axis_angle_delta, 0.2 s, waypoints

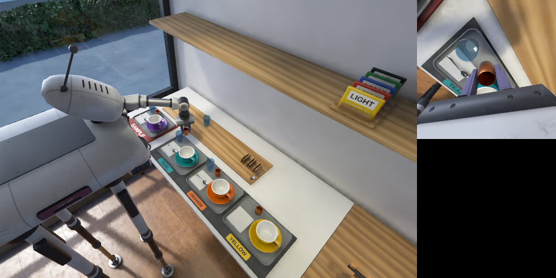R 645 191 139, 0 0 -100, 93 -38 0, 36. Base. Camera 87 -672 1123, 46 52 -72, 76 -65 1

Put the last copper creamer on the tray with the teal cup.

position: -1.0 -0.6 -4.3; rotation: 0.00 0.00 -1.00 4.0; gripper: 3.1
base: 0.0 0.0 0.0
